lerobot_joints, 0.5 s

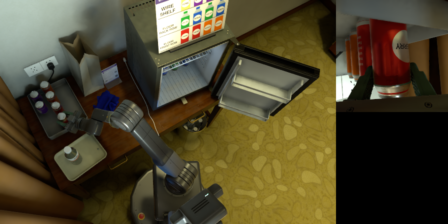R joints -51 53 85 156 28 -163, 417 612 870, 41 83 -38, -89 45 0, 52. Torso joints 399. Base. Camera -166 204 2343, 38 -10 -92, -6 -99 9
{"j1.pos": -51.4, "j2.pos": 53.4, "j3.pos": 85.0, "j4.pos": 155.7, "j5.pos": 28.1, "j6.pos": -162.9, "grip.pos": 47, "t1.pos": 398.8, "forward.pos": 0.0, "left.pos": 0.0, "turn_left.pos": 0.0}

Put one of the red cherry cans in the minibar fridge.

{"j1.pos": -51.2, "j2.pos": 46.1, "j3.pos": 85.3, "j4.pos": 147.6, "j5.pos": 22.3, "j6.pos": -154.6, "grip.pos": 42, "t1.pos": 398.9, "forward.pos": 0.0, "left.pos": 0.0, "turn_left.pos": 0.0}
